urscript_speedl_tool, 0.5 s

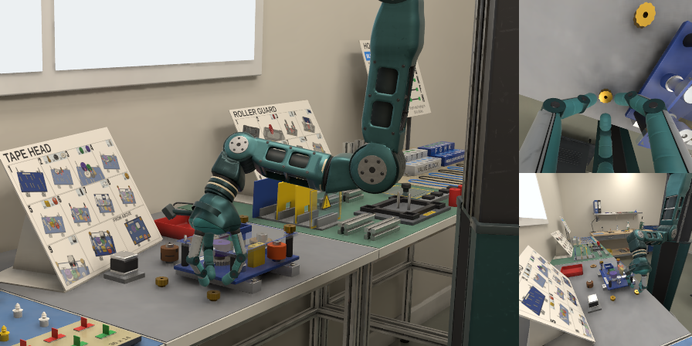R -74 503 1582, 0 100 0, 68 0 74, 31, tips 0 -24 152, 21 12 152, -20 12 152. Base. Camera 1401, 0 19 98, 100 -3 0

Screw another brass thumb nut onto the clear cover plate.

speedl(in_tool([0.001, 0.001, 0.017, 0.00, 0.00, 0.00]), a=5)
rq_move(201)
set_thumb([0.000, 0.000, 0.000])
set_index([0.000, 0.000, 0.000])
set_middle([0.000, 0.000, 0.000])
set_base([0.000, 0.000, 0.000])
